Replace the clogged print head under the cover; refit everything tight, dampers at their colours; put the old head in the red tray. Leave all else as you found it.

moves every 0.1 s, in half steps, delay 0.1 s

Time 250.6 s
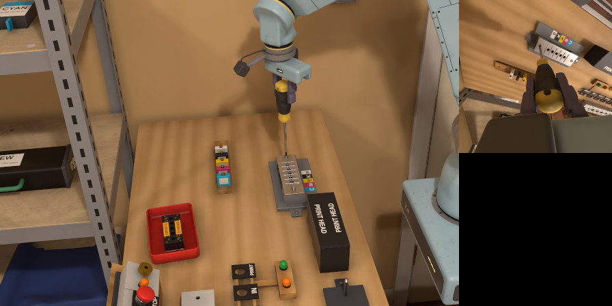C535 R517677551500600500564500423031e586593524

R500496500
R500488500500492500500
R498488496500454500500
R495494490498414500500
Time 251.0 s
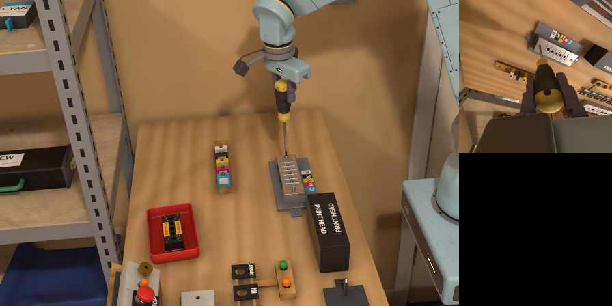C535 R517675551500600500569500428031e587593524

R495500486498398500500
R497500486500392500500
R499500486500392498500
R501500486500390498500
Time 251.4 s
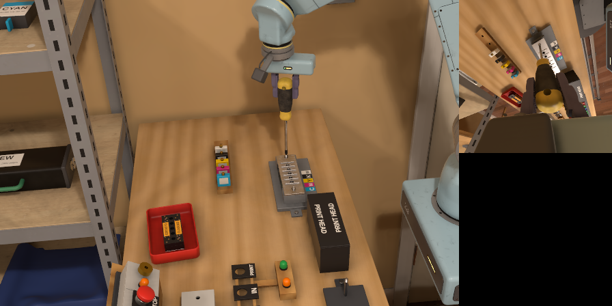C535 R516675548500600500600500495031e588593526

R505500488500392500500
R509498489500396500500
R509498491500398498500
R510500493500396498500
